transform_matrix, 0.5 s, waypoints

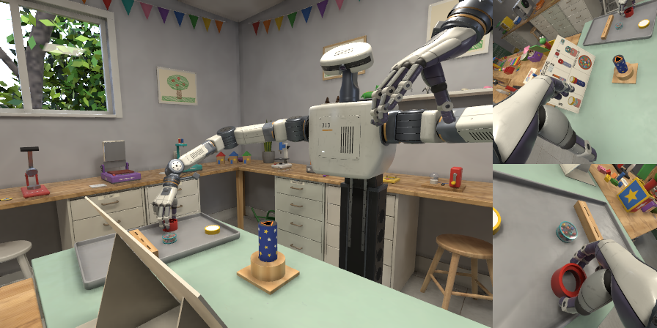R 581 -458 35, 0 0 -100, 79 62 0, 57, tips 15 10 125, 24 82 126, 6 81 125, -10 40 66, -22 39 59. L 498 322 403, 0 0 -100, -66 75 0, 96, tips 15 12 123, 21 -106 124, 4 -106 125, -13 -107 122, -28 -104 102. Base. Camera 1016 450 389, -68 -72 -14, -73 69 -2
right matrix: -0.619 0.785 0.003 0.581 0.785 0.619 0.000 -0.458 -0.002 0.002 -1.000 0.035; gripper: 0.057; thumb: 0.015 0.010 0.125; index: 0.024 0.082 0.126; middle: 0.006 0.081 0.125; ring: -0.010 0.040 0.066; little: -0.022 0.039 0.059
left matrix: -0.749 -0.663 0.003 0.498 -0.663 0.749 0.000 0.322 -0.003 -0.002 -1.000 0.403; gripper: 0.096; thumb: 0.015 0.012 0.123; index: 0.021 -0.106 0.124; middle: 0.004 -0.106 0.125; ring: -0.013 -0.107 0.122; little: -0.028 -0.104 0.102
base: 0.000 0.000 0.000

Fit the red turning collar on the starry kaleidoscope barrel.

right gripper: 0.036; thumb: 0.017 0.037 0.121; index: 0.023 0.068 0.124; middle: 0.006 0.067 0.123; ring: -0.010 0.040 0.063; little: -0.021 0.039 0.057
